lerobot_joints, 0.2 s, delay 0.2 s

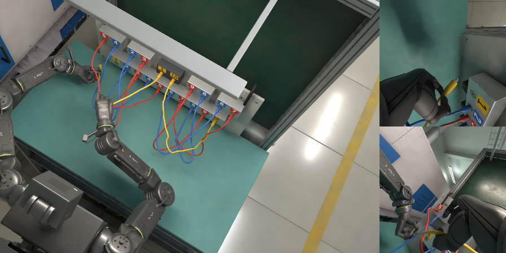R joints 55 7 -59 114 4 -61 47, 510 158 279, 55 48 -68, 54 41 73, 13, tips 13 21 92, 15 58 91, 5 37 62, -8 33 55, -18 33 50. L joints 88 51 -106 64 -34 43 -72, 679 273 135, 58 -81 -4, 1 -5 100, 0, tips 15 -30 90, 16 -44 91, 5 -38 53, -8 -36 47, -18 -35 43. Torso joints 659. Base. Camera 16 -312 1710, 38 8 -92, 49 -86 13
{"right_j1.pos": 55.1, "right_j2.pos": 7.2, "right_j3.pos": -58.6, "right_j4.pos": 113.8, "right_j5.pos": 4.5, "right_j6.pos": -61.0, "right_j7.pos": 47.2, "right_grip.pos": 16, "right_thumb_x.pos": 12.9, "right_thumb_y.pos": 21.5, "right_thumb_z.pos": 91.8, "right_index_x.pos": 14.5, "right_index_y.pos": 57.8, "right_index_z.pos": 91.3, "right_middle_x.pos": 5.4, "right_middle_y.pos": 36.6, "right_middle_z.pos": 62.2, "right_ring_x.pos": -8.4, "right_ring_y.pos": 33.4, "right_ring_z.pos": 55.3, "right_little_x.pos": -18.0, "right_little_y.pos": 32.8, "right_little_z.pos": 50.1, "left_j1.pos": 87.8, "left_j2.pos": 51.1, "left_j3.pos": -106.2, "left_j4.pos": 63.7, "left_j5.pos": -33.9, "left_j6.pos": 42.9, "left_j7.pos": -71.5, "left_grip.pos": 0, "left_thumb_x.pos": 14.5, "left_thumb_y.pos": -30.4, "left_thumb_z.pos": 89.6, "left_index_x.pos": 15.9, "left_index_y.pos": -44.1, "left_index_z.pos": 91.3, "left_middle_x.pos": 5.0, "left_middle_y.pos": -37.9, "left_middle_z.pos": 52.6, "left_ring_x.pos": -8.2, "left_ring_y.pos": -35.8, "left_ring_z.pos": 47.0, "left_little_x.pos": -18.2, "left_little_y.pos": -34.7, "left_little_z.pos": 42.9, "t1.pos": 659.3, "forward.pos": 0.0, "left.pos": 0.0, "turn_left.pos": 0.0}

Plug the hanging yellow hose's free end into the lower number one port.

{"right_j1.pos": 55.4, "right_j2.pos": 7.3, "right_j3.pos": -58.3, "right_j4.pos": 115.1, "right_j5.pos": 5.1, "right_j6.pos": -62.3, "right_j7.pos": 47.1, "right_grip.pos": 18, "right_thumb_x.pos": 14.4, "right_thumb_y.pos": 20.6, "right_thumb_z.pos": 89.9, "right_index_x.pos": 14.6, "right_index_y.pos": 57.6, "right_index_z.pos": 91.2, "right_middle_x.pos": 5.4, "right_middle_y.pos": 36.5, "right_middle_z.pos": 61.4, "right_ring_x.pos": -8.5, "right_ring_y.pos": 33.3, "right_ring_z.pos": 54.8, "right_little_x.pos": -17.3, "right_little_y.pos": 32.7, "right_little_z.pos": 49.8, "left_j1.pos": 86.9, "left_j2.pos": 45.2, "left_j3.pos": -106.2, "left_j4.pos": 62.0, "left_j5.pos": -34.7, "left_j6.pos": 38.8, "left_j7.pos": -68.4, "left_grip.pos": 0, "left_thumb_x.pos": 18.3, "left_thumb_y.pos": -52.6, "left_thumb_z.pos": 75.0, "left_index_x.pos": 20.9, "left_index_y.pos": -24.4, "left_index_z.pos": 75.6, "left_middle_x.pos": 5.0, "left_middle_y.pos": -37.4, "left_middle_z.pos": 53.0, "left_ring_x.pos": -8.2, "left_ring_y.pos": -35.5, "left_ring_z.pos": 47.2, "left_little_x.pos": -17.9, "left_little_y.pos": -34.7, "left_little_z.pos": 43.0, "t1.pos": 659.3, "forward.pos": -0.1, "left.pos": 0.0, "turn_left.pos": 0.0}
